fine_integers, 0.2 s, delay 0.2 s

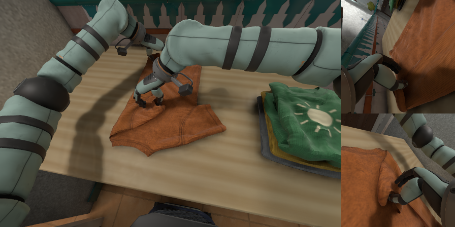R 515 138 818, -1 4 -100, -17 98 5, 32, tips 12 17 104, 18 62 105, 3 62 105. L 744 157 821, 29 1 -96, -15 99 -3, 32, tips 13 -17 104, 17 -62 105, 4 -61 105. Base. Head 10 33. Camera 290 16 1125, 53 14 -83, 16 -99 -7
51486,13795,81766,2720,-31258,-712,3232,1243,1687,10400,1796,6190,10468,321,6166,10478,74397,15730,82055,-2176,28431,-191,3155,1300,-1735,10436,1747,-6212,10509,373,-6088,10492,0,0,0,1737,5764

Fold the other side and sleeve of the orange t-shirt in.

51311,13508,81791,2699,-31136,-1911,3072,1216,1730,10427,1808,6085,10571,316,6092,10539,74515,15033,82152,-2226,28908,-2005,3058,1308,-1748,10430,1731,-6138,10516,402,-6156,10522,-1,0,0,1739,5768
